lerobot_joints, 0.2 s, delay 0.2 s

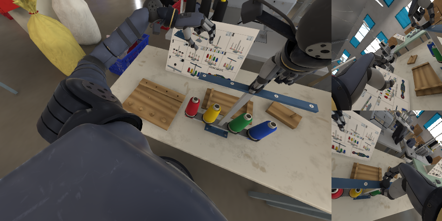R joints 112 16 -84 116 77 -100 102, 438 19 308, 2 1 -100, 100 -8 2, 26, tips 15 24 125, 24 65 126, 6 65 126, -10 42 56, -22 42 51. L joints 31 62 -11 103 114 -54 -41, 546 269 278, 36 -49 -79, -45 65 -61, 44, tips 15 -17 125, 24 -77 125, 6 -76 125, -10 -40 66, -22 -39 60. Torso joints 605. Base. Head 44 60. Camera 98 47 559, 36 35 -87, 70 -72 0
{"right_j1.pos": 111.9, "right_j2.pos": 16.1, "right_j3.pos": -84.5, "right_j4.pos": 115.5, "right_j5.pos": 76.8, "right_j6.pos": -99.6, "right_j7.pos": 101.7, "right_grip.pos": 27, "right_thumb_x.pos": 14.9, "right_thumb_y.pos": 24.5, "right_thumb_z.pos": 124.5, "right_index_x.pos": 24.0, "right_index_y.pos": 65.0, "right_index_z.pos": 126.0, "right_middle_x.pos": 6.2, "right_middle_y.pos": 65.4, "right_middle_z.pos": 125.8, "right_ring_x.pos": -10.0, "right_ring_y.pos": 42.1, "right_ring_z.pos": 56.2, "right_little_x.pos": -21.9, "right_little_y.pos": 41.7, "right_little_z.pos": 50.9, "left_j1.pos": 31.0, "left_j2.pos": 61.9, "left_j3.pos": -11.1, "left_j4.pos": 103.2, "left_j5.pos": 113.6, "left_j6.pos": -54.4, "left_j7.pos": -41.1, "left_grip.pos": 46, "left_thumb_x.pos": 14.7, "left_thumb_y.pos": -17.0, "left_thumb_z.pos": 124.6, "left_index_x.pos": 23.7, "left_index_y.pos": -76.7, "left_index_z.pos": 125.2, "left_middle_x.pos": 6.3, "left_middle_y.pos": -75.9, "left_middle_z.pos": 125.2, "left_ring_x.pos": -9.8, "left_ring_y.pos": -40.1, "left_ring_z.pos": 66.1, "left_little_x.pos": -21.6, "left_little_y.pos": -39.0, "left_little_z.pos": 59.7, "t1.pos": 604.6, "forward.pos": 0.0, "left.pos": 0.0, "turn_left.pos": 0.0, "pan.pos": 44.0, "tilt.pos": 60.1}

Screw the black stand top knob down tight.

{"right_j1.pos": 109.3, "right_j2.pos": 21.3, "right_j3.pos": -82.2, "right_j4.pos": 118.3, "right_j5.pos": 75.1, "right_j6.pos": -91.6, "right_j7.pos": 86.5, "right_grip.pos": 42, "right_thumb_x.pos": 14.9, "right_thumb_y.pos": 16.3, "right_thumb_z.pos": 124.5, "right_index_x.pos": 23.8, "right_index_y.pos": 76.7, "right_index_z.pos": 126.0, "right_middle_x.pos": 6.2, "right_middle_y.pos": 75.0, "right_middle_z.pos": 125.7, "right_ring_x.pos": -10.0, "right_ring_y.pos": 41.1, "right_ring_z.pos": 58.2, "right_little_x.pos": -21.9, "right_little_y.pos": 40.7, "right_little_z.pos": 51.9, "left_j1.pos": 31.1, "left_j2.pos": 61.9, "left_j3.pos": -11.2, "left_j4.pos": 103.2, "left_j5.pos": 113.4, "left_j6.pos": -54.4, "left_j7.pos": -41.0, "left_grip.pos": 46, "left_thumb_x.pos": 14.8, "left_thumb_y.pos": -16.6, "left_thumb_z.pos": 124.6, "left_index_x.pos": 23.6, "left_index_y.pos": -77.1, "left_index_z.pos": 125.6, "left_middle_x.pos": 6.3, "left_middle_y.pos": -75.9, "left_middle_z.pos": 125.1, "left_ring_x.pos": -9.9, "left_ring_y.pos": -40.1, "left_ring_z.pos": 65.8, "left_little_x.pos": -21.5, "left_little_y.pos": -39.0, "left_little_z.pos": 59.8, "t1.pos": 604.6, "forward.pos": 0.0, "left.pos": 0.0, "turn_left.pos": 0.0, "pan.pos": 43.9, "tilt.pos": 60.0}
